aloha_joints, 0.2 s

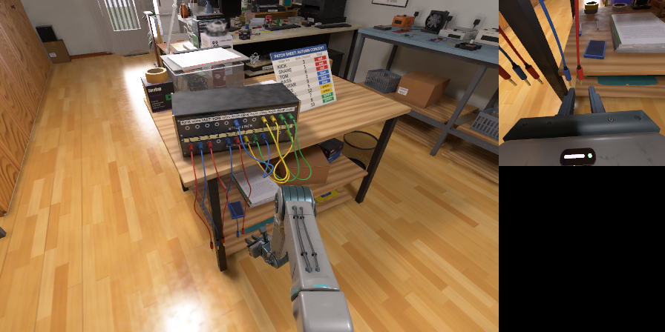R joints 11 89 2 89 146 55 -1, 658 4 345, 78 33 -53, 39 -92 0, 26. Torso joints 292. Base. Head -11 39. Camera 8 134 1315, 76 -15 -63, -19 -98 0
[0.196, 1.552, 0.036, 1.557, 2.550, 0.965, -0.012, 0.23, 0.292, 0.000, 0.000, 0.000, -0.190, 0.680]

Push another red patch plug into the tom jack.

[0.191, 1.563, 0.039, 1.510, 2.534, 0.933, 0.010, 0.28, 0.292, 0.000, 0.000, 0.000, -0.190, 0.680]
